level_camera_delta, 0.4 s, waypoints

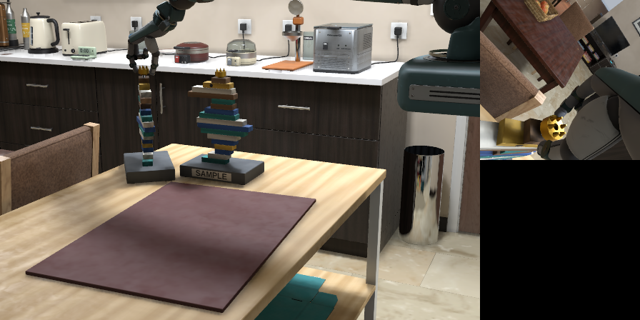R -264 233 1729, -3 99 15, -92 -9 37, 21, tips 15 21 124, 15 71 125, 6 43 68. Base. Camera 526, 0 27 96, 100 1 0

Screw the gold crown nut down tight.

R501502498564446493501t500500500i500500500m500500505 B500500500
